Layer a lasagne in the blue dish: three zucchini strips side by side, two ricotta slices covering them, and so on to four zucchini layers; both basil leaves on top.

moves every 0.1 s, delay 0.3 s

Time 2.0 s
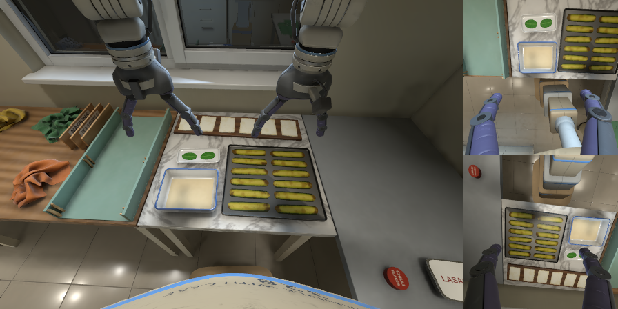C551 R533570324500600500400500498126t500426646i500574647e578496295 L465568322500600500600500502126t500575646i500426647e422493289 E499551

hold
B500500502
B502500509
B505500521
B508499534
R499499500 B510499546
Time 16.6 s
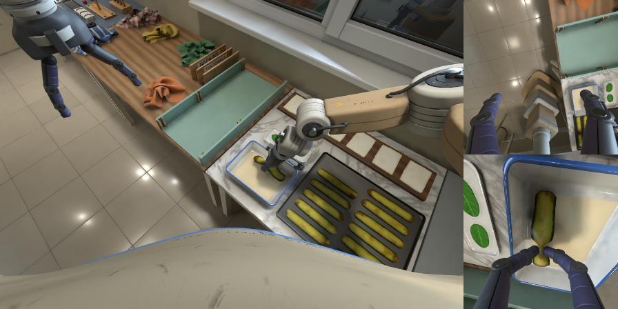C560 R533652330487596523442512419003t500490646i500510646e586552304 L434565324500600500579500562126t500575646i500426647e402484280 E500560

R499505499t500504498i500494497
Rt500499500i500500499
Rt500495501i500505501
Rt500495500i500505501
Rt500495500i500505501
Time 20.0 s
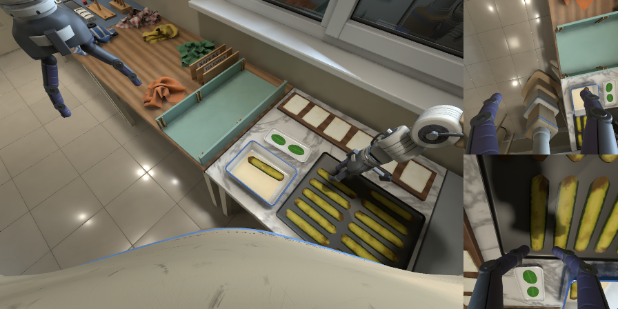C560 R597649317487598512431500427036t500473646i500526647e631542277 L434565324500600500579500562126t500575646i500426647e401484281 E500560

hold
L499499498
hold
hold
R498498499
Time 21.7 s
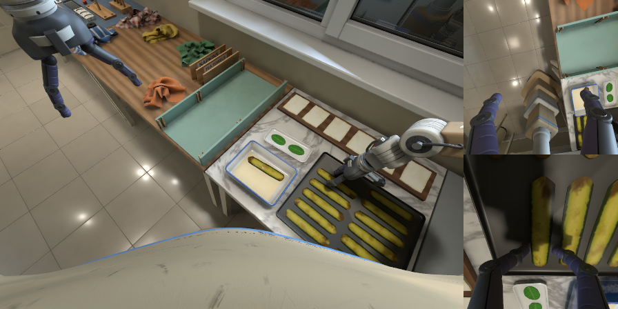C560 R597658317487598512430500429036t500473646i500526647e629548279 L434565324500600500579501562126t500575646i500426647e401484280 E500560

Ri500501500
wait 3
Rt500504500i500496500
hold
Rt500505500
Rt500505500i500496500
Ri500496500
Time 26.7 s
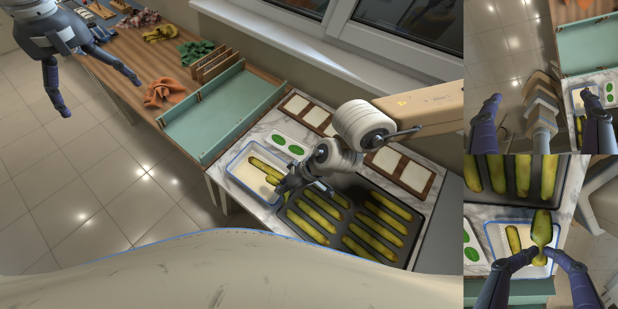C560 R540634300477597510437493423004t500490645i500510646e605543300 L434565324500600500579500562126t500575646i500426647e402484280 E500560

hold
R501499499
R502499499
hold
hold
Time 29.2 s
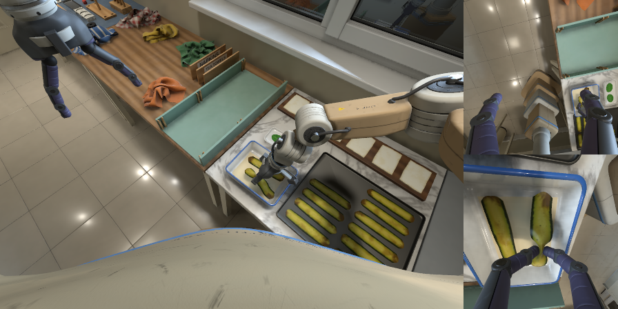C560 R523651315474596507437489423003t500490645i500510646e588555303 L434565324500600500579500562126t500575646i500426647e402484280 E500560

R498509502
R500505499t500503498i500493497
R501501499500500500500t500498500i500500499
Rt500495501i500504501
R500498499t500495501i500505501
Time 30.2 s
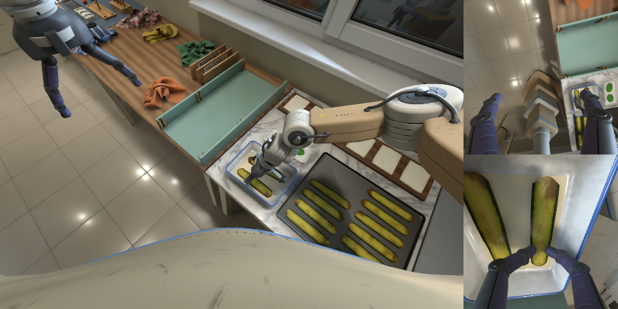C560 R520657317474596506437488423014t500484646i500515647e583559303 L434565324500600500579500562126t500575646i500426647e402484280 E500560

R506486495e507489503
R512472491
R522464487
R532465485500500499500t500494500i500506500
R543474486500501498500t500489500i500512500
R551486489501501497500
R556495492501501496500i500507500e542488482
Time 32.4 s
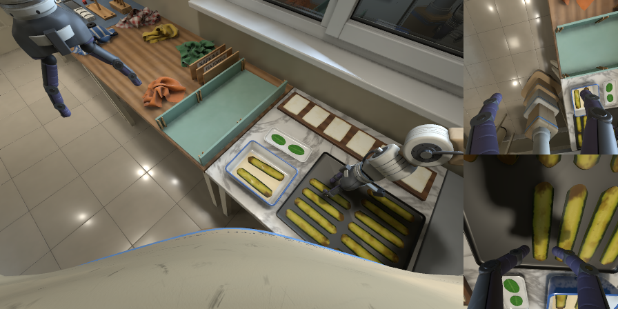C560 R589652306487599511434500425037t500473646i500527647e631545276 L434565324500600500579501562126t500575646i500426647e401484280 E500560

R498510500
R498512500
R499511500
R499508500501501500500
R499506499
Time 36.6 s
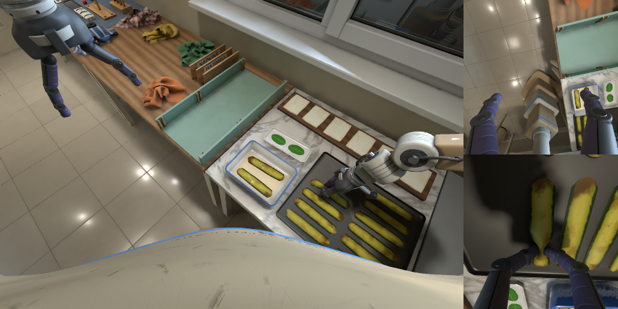C560 R587656307487598512433500426005t500490645i500511645e630547277 L434565324500600500579501562126t500575646i500426647e401484280 E500560

R475462512500498502500t500504499i500495499
R463469508501498502500t500505499i500494498
R454480500501498501500t500504499i500495498
R448488494502498501500t500503499i500497499
R451495490502498502500i500496499
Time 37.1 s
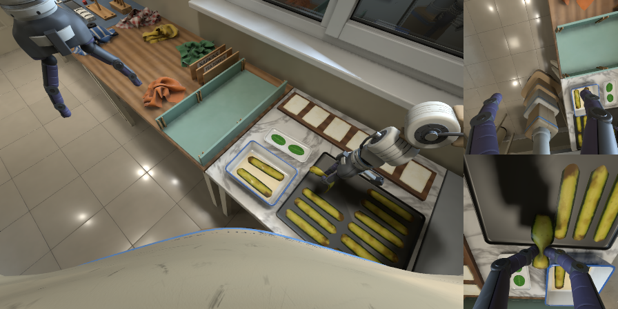C560 R578638313485598513434500425004t500490645i500511646e627539282 L434565324500600500579501562126t500575646i500426647e401485281 E500560

R455498489501498502500e469504525
R463499490501498502500e471504520
R472498493e477504514
R482498495e485503509
R492499497e493499505
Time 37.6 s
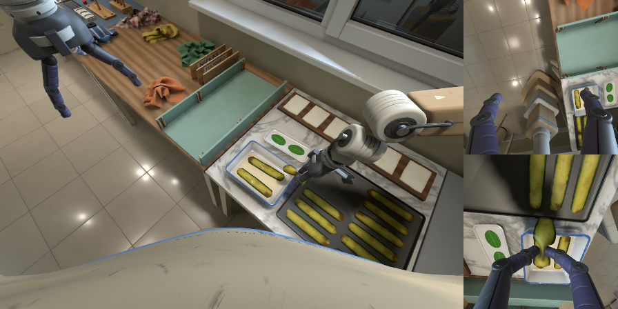C560 R553634309482597515437500423004t500490646i500511646e612540296 L434565324500600500579501562126t500575646i500426647e401484280 E500560

Re499500501
hold
hold
hold
hold
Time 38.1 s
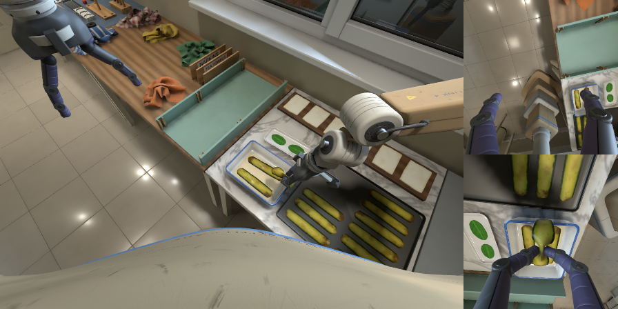C560 R547634308481597515437500422004t500490646i500511646e608541298 L434565324500600500579500562126t500575646i500426647e401484280 E500560

hold
hold
hold
hold
R494504504
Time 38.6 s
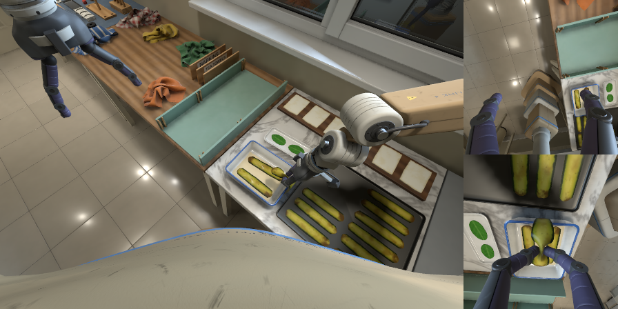C560 R547634308481597515437500422004t500490646i500511646e608541298 L434565324500600500579500562126t500575646i500426647e401484280 E500560

R489509509
R485513512
R483515514
R482515514t500504499i500495498
R482515513t500505498i500494497
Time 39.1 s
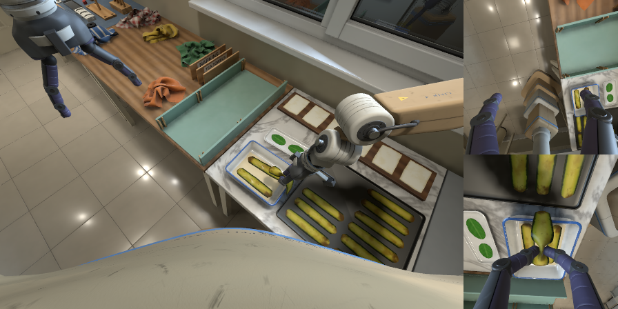C560 R544637310481597515437500422004t500490646i500511646e603543300 L434565324500600500579500562126t500575646i500426647e401484280 E500560

R483516513t500506498i500492497
R483516514t500506497i500491496
R483515513t500507497i500489496
R483515512t500508496i500488495
R486515510t500508497
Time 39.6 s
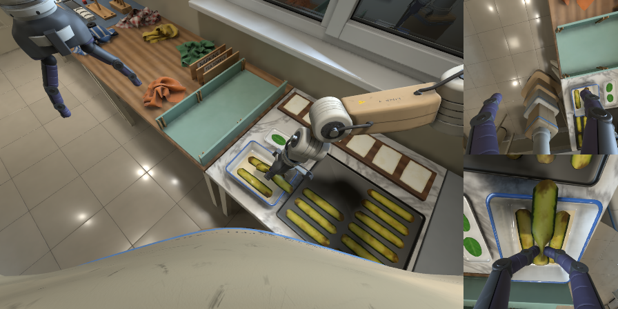C560 R534646318481597515437500422004t500491646i500511646e592550303 L434565324500600500579500562126t500575646i500426647e402484280 E500560

R490514508
R494511504
R498509502t500506497i500491496
R500505499t500503498i500494497
Rt500496500i500501500
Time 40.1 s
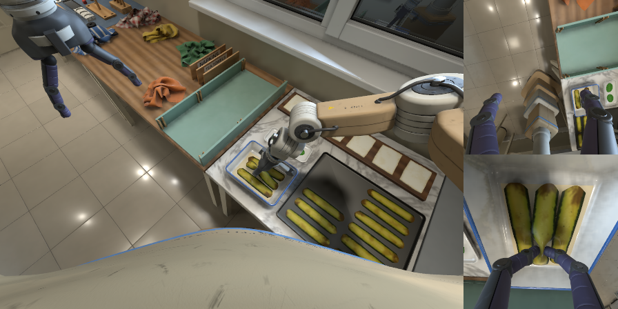C560 R526655324481597515437500422003t500491646i500511646e584556303 L434565324500600500579500562126t500575646i500426647e402484280 E500560

Rt500492501i500505501
Rt500492501i500506501
hold
Rt500498500
hold
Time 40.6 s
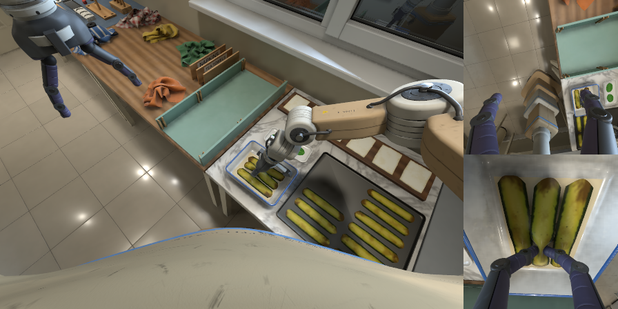C560 R526657325481597515437500422011t500486646i500513646e583557303 L434565324500600500579500562126t500575646i500426647e402484280 E500560

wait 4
R501499499
hold
hold
R502484499e503489503
R504470500e508479505
R511462501500497499500e513473505
R522462503501493497500t500494500i500506500e519470503
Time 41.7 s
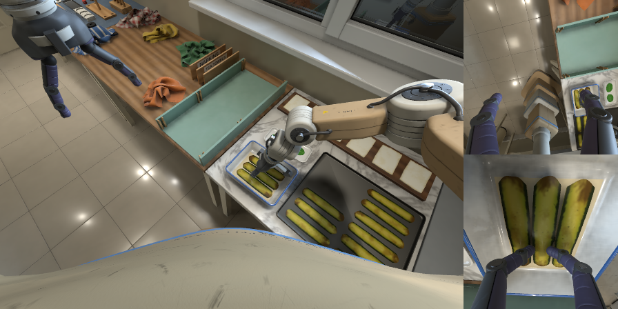C560 R527655325481597515437500422018t500482646i500517647e584555304 L434565324500600500579500562126t500575646i500426647e402484280 E500560

R534472506502488495500t500482500i500518500
R542484508502485494500t500472500i500529500
R547493509502483493500t500473500i500529500
R548498510502482493500
R547500510502482493500
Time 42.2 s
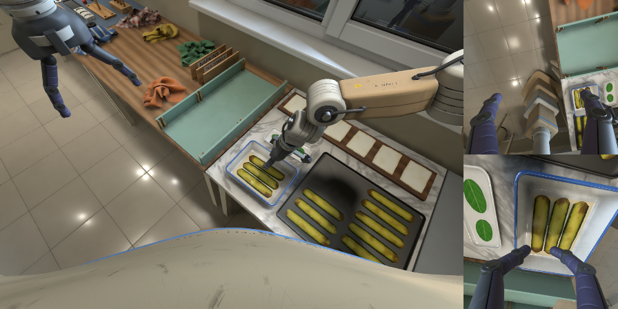C560 R540639328485598515450506413050t500466647i500532647e595542304 L434565324500600500579500562126t500575646i500426647e402484280 E500560

R547500510502482492500
R547500510502483492500e515490493
R546501510501483493500e515494492
R546500510501482493500e514500492
R546500509501482492500e515502490
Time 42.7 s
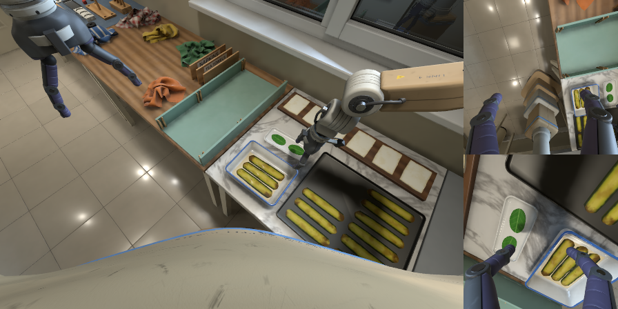C560 R566639334493599515483514402086t500449646i500551647e607537299 L434565324500600500579500562126t500575646i500426647e401484280 E500560

R547500510501482492500e513504491
R547501510500482492500e510502492
R547500510500482493500e509504493
R546499510500482493500e506504496
R546499509499482492500e504506496
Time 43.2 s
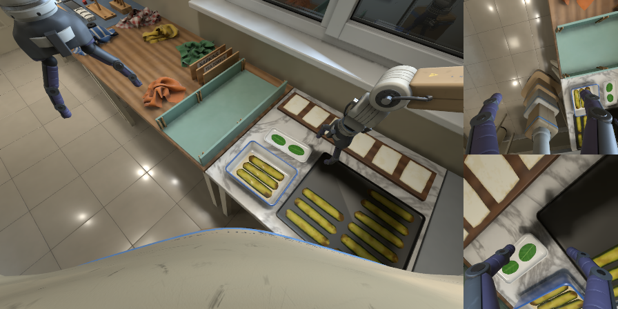C560 R591641340501599514518514403086t500449646i500551647e615537294 L434565324500600500579500562126t500575646i500426647e401485280 E500560

R546499510499482492500
R547501509499482492500
R545501510499482493500
R542506509498483493500e489514506
R537510507498485493500e486522507
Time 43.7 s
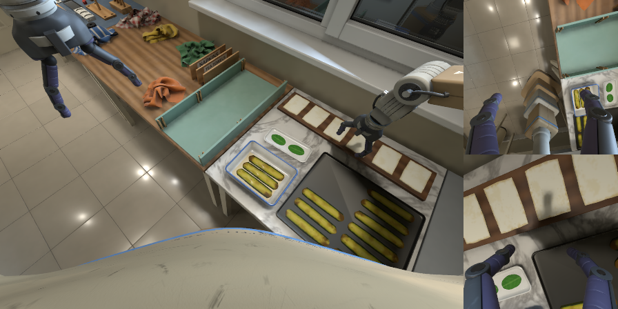C560 R617641345509599514550508414086t500449646i500551647e618539292 L434565324500600500579500562126t500575646i500426647e401484280 E500560

R524515504499489495500e485524505
R511516502500494497500
R503509500
hold
hold
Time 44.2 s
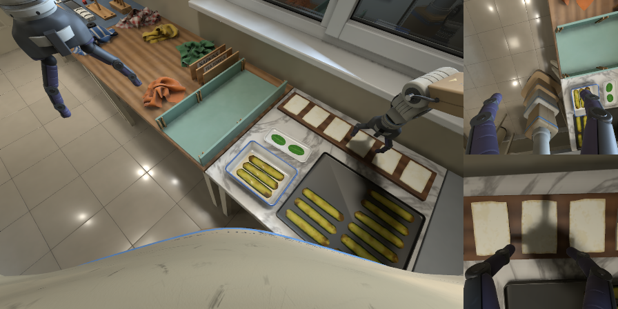C560 R633648349514598513569500428086t500449646i500551647e612548294 L434565324500600500579501562126t500575646i500426647e401484280 E500560

R498498498
R498499498
R497504499501499500500
R496509499
R496511499500499499500
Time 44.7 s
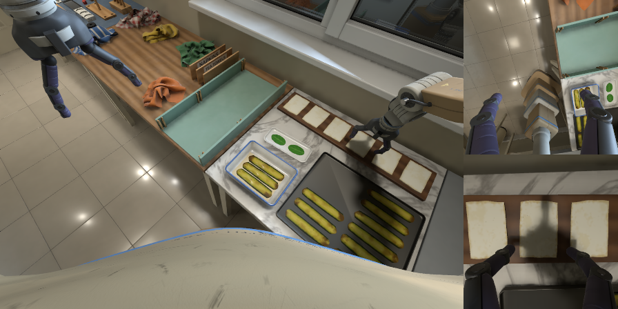C560 R633649349515598514569500428086t500449646i500551647e611549294 L434565324500600500579500562126t500575646i500426647e401484280 E500560

R497510498500499499500
R497508499
R499505498
R499502498
hold
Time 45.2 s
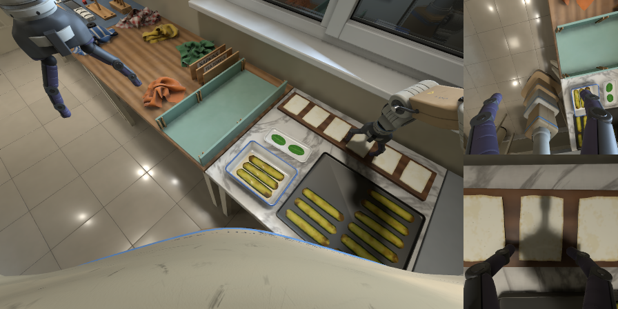C560 R632655350515598515570500429086t500449646i500551647e608555295 L434565324500600500579501562126t500575646i500426647e401484280 E500560

hold
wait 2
R498497497
hold
R498497497
hold
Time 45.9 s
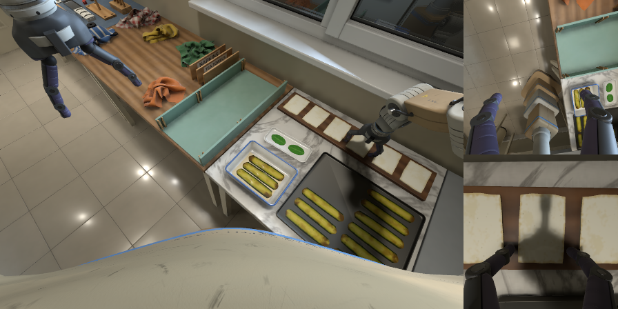C560 R632656350515598515570500429087t500449646i500552647e607556295 L434565324500600500579500562126t500575646i500426647e401484280 E500560

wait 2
R499498498
R499499498
hold
R499499498
hold
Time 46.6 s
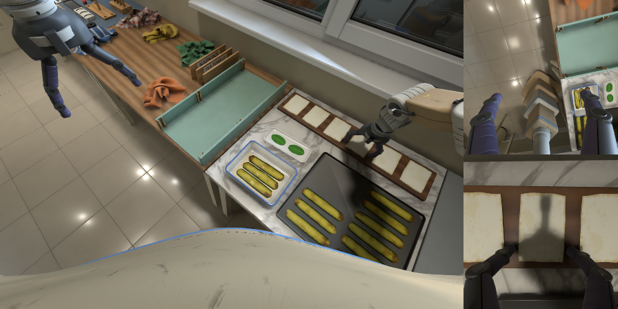C560 R632656350515598515570500429087t500449646i500552647e607555295 L434565324500600500579501562126t500575646i500426647e401484280 E500560

hold
Rt500506500i500494500
Ri500488500
Ri500489500
Ri500495500
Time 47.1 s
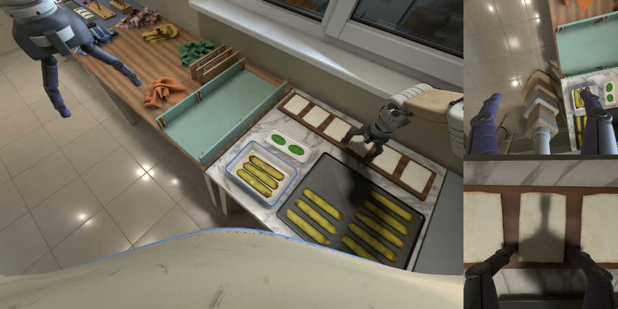C560 R632657350516598514570499429086t500450646i500552647e607556295 L434565324500600500579500562126t500575646i500426647e401484280 E500560

Ri500499500
R499499498i500494500
Rt500504500i500488500
Rt500508500i500483499
Rt500509499i500484498
Rt500510499i500485498
Rt500511498i500487498
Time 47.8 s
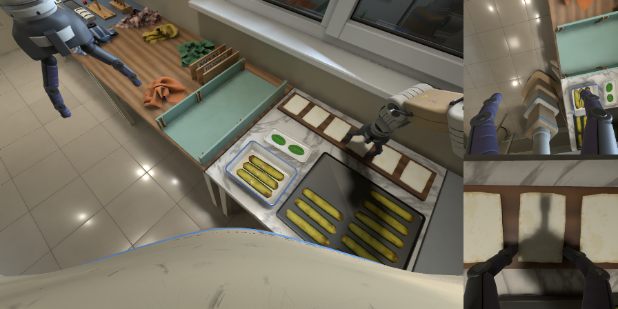C560 R632657350516598515570499429069t500455646i500541646e607556295 L434565324500600500579500562126t500575646i500426647e401484280 E500560

Rt500510499i500489499
R499497497t500510499i500490499
R499496497t500509499i500491499
Rt500508499i500492499
R499497498t500504500i500497500
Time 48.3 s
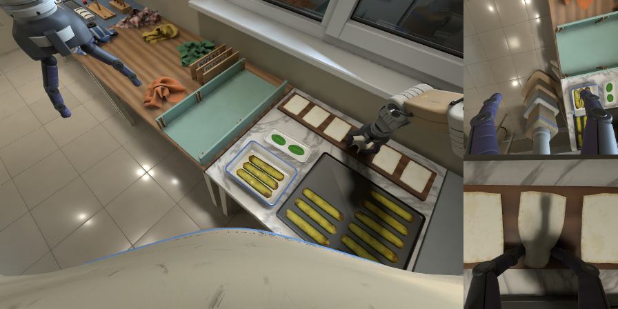C560 R632657350515598515570500429036t500469645i500521644e607556295 L434565324500600500579501562126t500575646i500426647e401484280 E500560

Rt500501501i500501501
Rt500501501i500501501
Ri500500501
Rt500502500i500499501
Rt500502500i500498500
Rt500502500i500497500
Rt500502500
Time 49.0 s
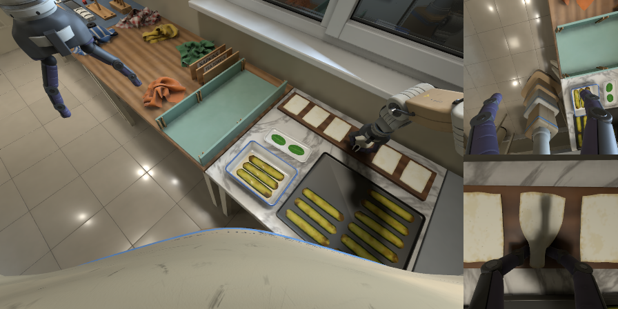C560 R632656350515598515570500429019t500479645i500514645e607555295 L434565324500600500579500562126t500575646i500426647e401484280 E500560

Rt500502500i500497500
Rt500502500
Rt500503500i500497500
hold
Rt500503499i500497499
Ri500497499
Ri500497499
hold
Rt500501500
hold
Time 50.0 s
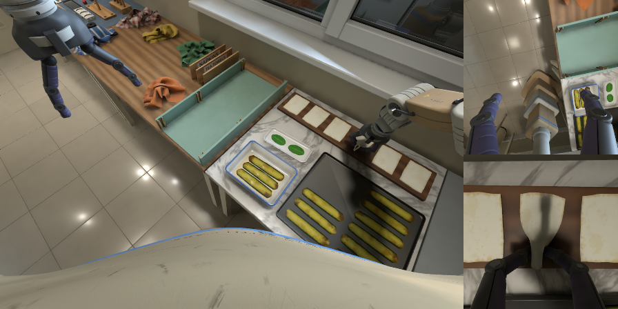C560 R632656350515598515570500429009t500483645i500509645e607555295 L434565324500600500579501562126t500575646i500426647e401484280 E500560

hold
R499491498t500501500
R499483498
R499473498t500501500
R499464498t500501500i500498500
R497455498t500502500
R494450498499499501500i500498500
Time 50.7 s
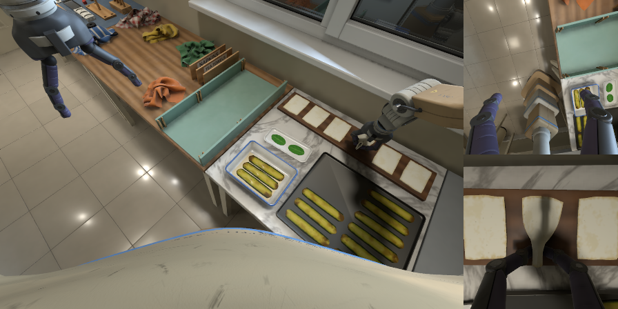C560 R632651350515598515570500429008t500484645i500509645e612549294 L434565324500600500579501562126t500575646i500426647e401484280 E500560

R483452498t500503499i500496499
R470459498499499501500t500504499i500494498
R457474498499499501500t500505498i500493497
R450488499498499501500t500506498i500492497
R446498499498499501500t500507498i500490496
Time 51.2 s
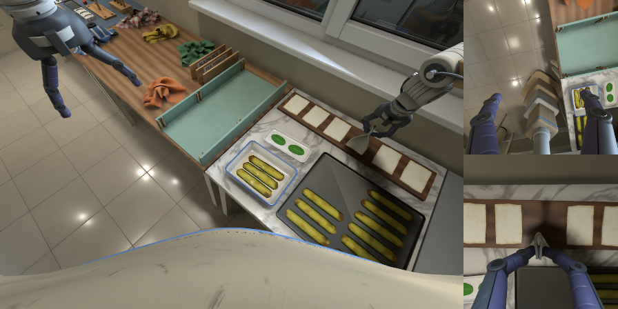C560 R625628350514598515571501430006t500485645i500508645e619533291 L434565324500600500579501562126t500575646i500426647e401484280 E500560

R446502499498499501500t500505498i500492497
R446503498499498501500t500503499i500496498
R447503498t500502499i500497499
R446503498499499501500
R448503499499499501500
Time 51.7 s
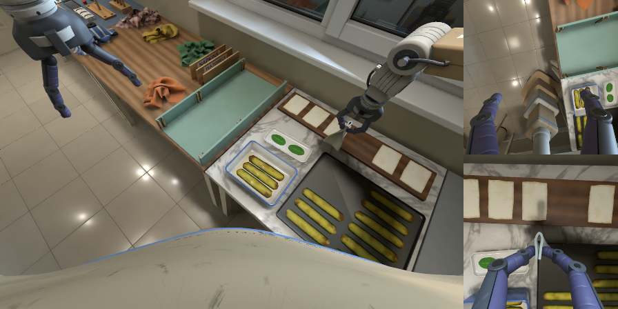C560 R598626349512598513573500432005t500486645i500508645e610532297 L434565324500600500579501562126t500575646i500426647e401484280 E500560

R448502499499498501500
R448503498499498501500
R448503499499499502500
R448502499
R452502498500499501500
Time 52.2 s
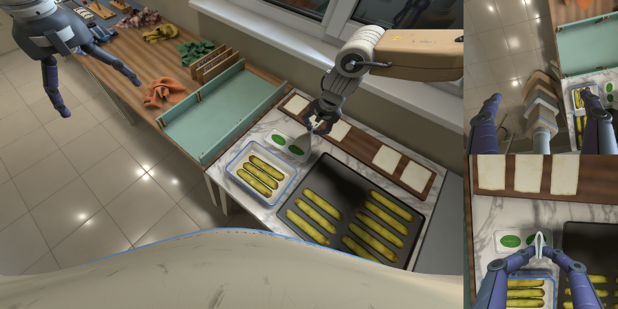C560 R569629349511599512575500434006t500485645i500508645e593535305 L434565324500600500579500562126t500575646i500426647e401484280 E500560

R458502498500498501500
R466501499
R476501499
R488500498
hold
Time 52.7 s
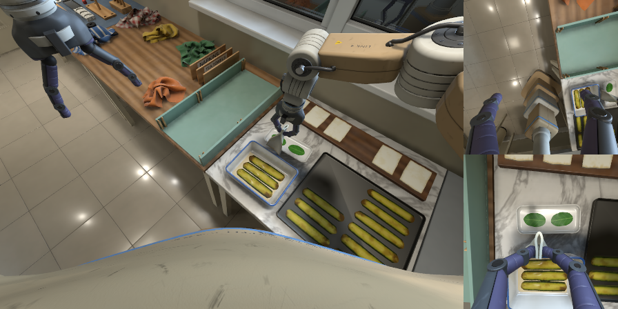C560 R545630349509599511576500435006t500485645i500508645e573538308 L434565324500600500579500562126t500575646i500426647e402484280 E500560

hold
hold
hold
hold
R502499499
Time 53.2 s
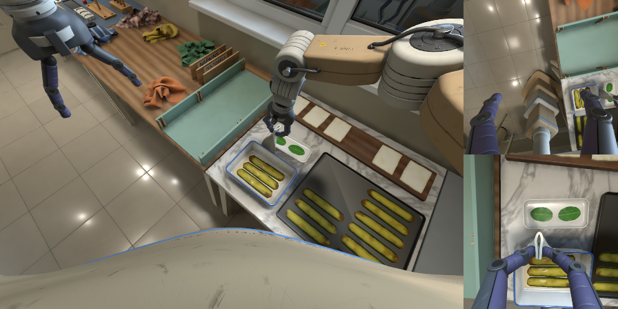C560 R542631349509599511576500435006t500485645i500508645e570539308 L434565324500600500579500562126t500575646i500426647e401484280 E500560

R503499499
hold
hold
hold
hold
